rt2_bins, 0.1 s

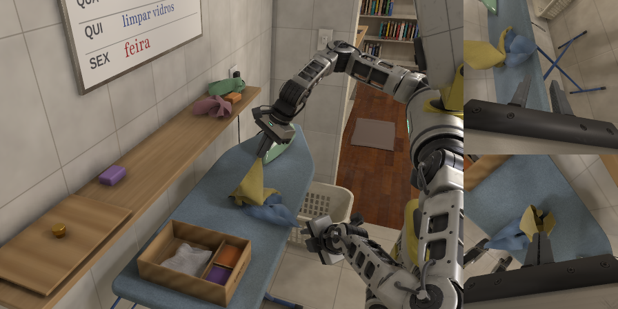R 493 -26 1083, 39 9 -92, 79 -54 29, 1. L 309 153 945, 47 -59 -65, -51 41 -75, 35. Base. Camera 236 941 1653, 30 -81 -50, -94 -33 -2

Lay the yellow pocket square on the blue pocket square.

0 122 128 123 123 125 128 255 128 129 127 128 128 128 174 128 128 128
